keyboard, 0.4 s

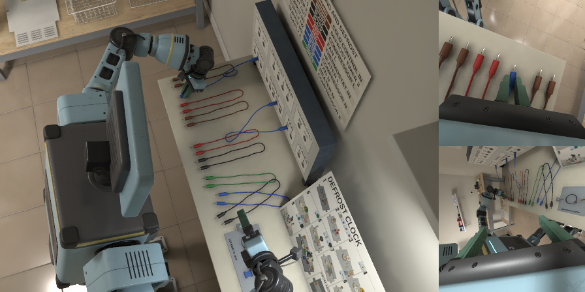R 57 1235 325, -23 55 81, 38 81 -45, 110. L -172 1608 984, -43 88 -20, -42 0 91, 12. Base. Camera 1623, -2 91 42, 100 2 0

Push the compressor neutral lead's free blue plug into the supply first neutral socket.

L> d13 r31 s4 q6 x12
